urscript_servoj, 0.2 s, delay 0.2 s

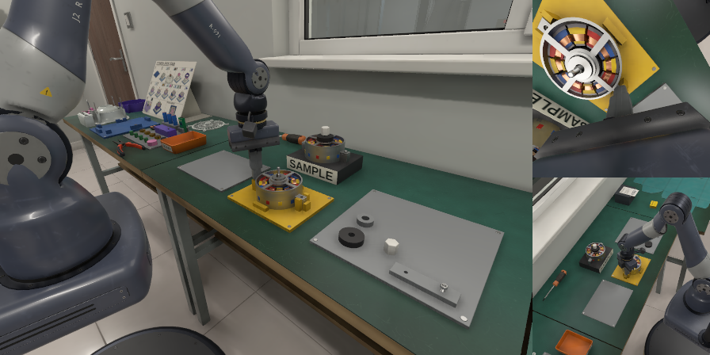R joints -10 37 101 0 42 -65, 451 70 50, 0 0 -100, -97 26 0, 0. Torso joints 428. Base. Camera 174 -464 343, 44 78 -45, 85 -52 -6
servoj([-0.1757, 0.6388, 1.7695, 0.0012, 0.7277, -1.1352])
rq_move(255)
set_torso([0.428])
set_base([0.000, 0.000, 0.0000])

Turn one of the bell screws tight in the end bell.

servoj([-0.1850, 0.6508, 1.7518, 0.0019, 0.7387, -0.1760])
rq_move(254)
set_base([0.000, 0.000, -0.0001])
